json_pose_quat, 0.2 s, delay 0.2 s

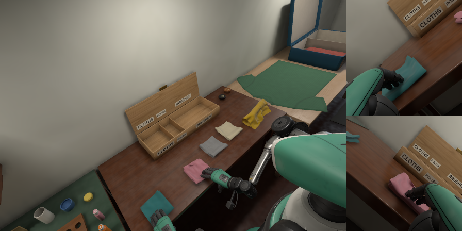R 422 -16 791, 43 7 -90, 89 13 43, 96, tips 15 -12 123, 21 105 124, 4 105 126, -12 106 122, -28 104 102. L 430 282 791, 42 -3 -91, -90 9 -42, 96, tips 15 11 123, 21 -105 124, 4 -104 125, -13 -106 122, -28 -104 103. Base. Camera 97 329 1692, 65 -40 -65, -62 -77 -15
{"right": {"position": [0.422, -0.016, 0.791], "rotation": [0.144, 0.636, 0.739, 0.168], "gripper": 0.096, "thumb": [0.015, -0.012, 0.123], "index": [0.021, 0.105, 0.124], "middle": [0.004, 0.105, 0.126], "ring": [-0.012, 0.106, 0.122], "little": [-0.028, 0.104, 0.102]}, "left": {"position": [0.430, 0.282, 0.791], "rotation": [0.148, -0.657, 0.722, -0.158], "gripper": 0.096, "thumb": [0.015, 0.011, 0.123], "index": [0.021, -0.105, 0.124], "middle": [0.004, -0.104, 0.125], "ring": [-0.013, -0.106, 0.122], "little": [-0.028, -0.104, 0.103]}, "base": [0.000, 0.000, 0.000]}

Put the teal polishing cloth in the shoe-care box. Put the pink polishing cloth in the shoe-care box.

{"right": {"position": [0.409, -0.015, 0.777], "rotation": [0.213, 0.616, 0.716, 0.249], "index": [0.021, 0.105, 0.125], "middle": [0.004, 0.102, 0.126], "ring": [-0.012, 0.105, 0.122], "little": [-0.029, 0.103, 0.103]}, "left": {"position": [0.415, 0.279, 0.776], "rotation": [0.213, -0.637, 0.700, -0.241], "middle": [0.003, -0.098, 0.126]}}
